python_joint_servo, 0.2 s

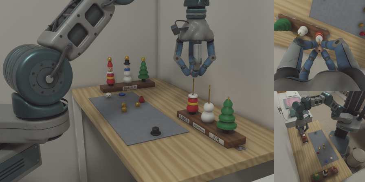R joints 69 -43 40 55 0 85 -50, 555 -368 168, 0 0 -100, 91 41 0, 20, tips 0 -19 157, 19 0 157, 0 19 157, -20 0 157. Torso joints 509. Camera -289 -586 370, 85 43 -30, 44 -90 -2
arm.servo_j([1.200, -0.744, 0.697, 0.961, -0.003, 1.482, -0.875])
arm.gripper.move(0.020)
arm.move_thumb(0.000, -0.019, 0.157)
arm.move_index(0.019, 0.000, 0.157)
arm.move_middle(0.000, 0.019, 0.157)
arm.move_ring(-0.020, 0.000, 0.157)
torso.move(0.509)

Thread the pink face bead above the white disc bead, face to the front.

arm.servo_j([1.203, -0.743, 0.698, 0.966, -0.017, 1.476, -0.871])
arm.gripper.move(0.005)
arm.move_thumb(0.000, -0.016, 0.155)
arm.move_index(0.011, 0.000, 0.154)
arm.move_middle(0.000, 0.012, 0.154)
arm.move_ring(-0.011, 0.000, 0.154)
